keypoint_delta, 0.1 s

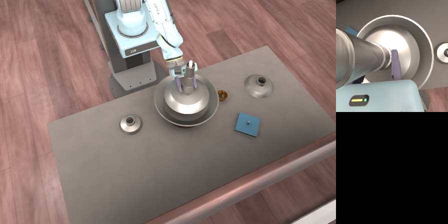R 59 797 558, 25 69 -68, -94 0 -34, 51. Base. Camera 991, 1 87 49, 100 -1 0

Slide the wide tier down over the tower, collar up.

R500500500511500504488500496
